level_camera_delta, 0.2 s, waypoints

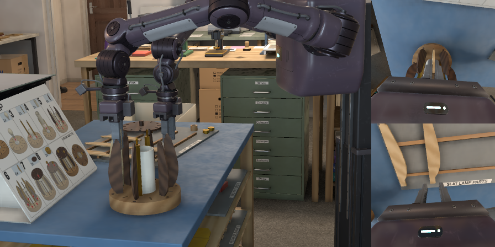R -71 508 1898, 0 100 0, 43 0 90, 30. L -187 421 1518, 0 100 0, 24 0 97, 4. Base. Camera 574, -1 24 97, 100 4 0

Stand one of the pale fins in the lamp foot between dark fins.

R500500500 L500505502500500500496 B500500500
